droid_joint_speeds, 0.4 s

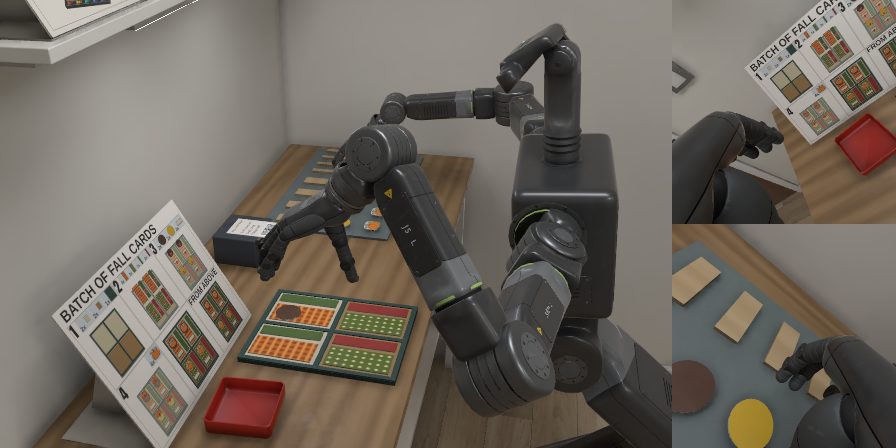R joints 94 76 -96 79 89 -46 3, 540 -529 877, 1 0 -100, 100 0 1, 62, tips 15 9 124, 24 85 125, 7 86 125, -10 41 66, -22 39 59. L joints 120 84 -63 110 94 -104 26, 360 421 1168, 0 0 -100, -100 0 0, 96, tips 15 12 123, 21 -106 124, 4 -106 125, -13 -107 122, -28 -104 102. Torso joints 235. Base. Camera 69 1291 1725, 25 -85 -47, -96 -26 -3

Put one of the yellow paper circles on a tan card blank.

[0.02, -0.05, -0.30, -0.05, 0.07, 0.28, -0.01, 0.36, 0.000, 0.000, 0.000, 0.000, 0.000, 0.000, 0.000, 0.000, 0.000, 0.000, 0.000, 0.000, 0.000, 0.000, 0.000, 0.02, -0.01, 0.01, -0.01, 0.00, -0.02, 0.00, 0.00, 0.000, 0.000, 0.000, 0.000, 0.000, 0.000, 0.000, 0.000, 0.000, 0.000, 0.000, 0.000, 0.000, 0.000, 0.000, -0.006, 0.000, 0.000, 0.000]
